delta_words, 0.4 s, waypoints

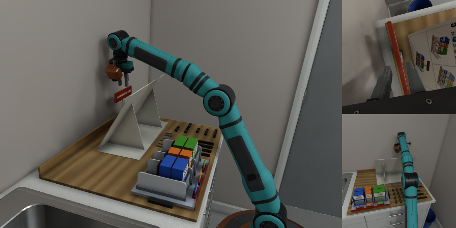R -226 336 1271, 6 98 19, 95 0 -30, 28. Base. Camera 554, 2 36 93, 100 -6 0

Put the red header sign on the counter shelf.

R left 1 down 54 near 1 B500500500
